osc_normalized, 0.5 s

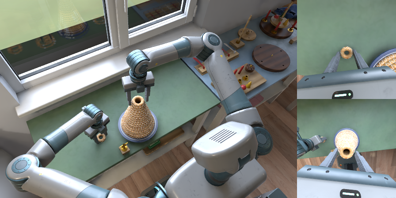R 511 1 273, 0 0 -100, -26 -97 0, 71. L 551 211 16, 0 0 -100, 34 -94 0, 54. Base. Camera 31 286 1131, 45 -32 -83, -53 -85 4

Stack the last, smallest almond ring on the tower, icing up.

[0.003, -0.038, 0.123, 0.000, 0.000, 0.000, -0.11, -0.007, -0.028, 0.172, -0.002, 0.003, 0.000, 0.25, 0.000, 0.000, 0.000]
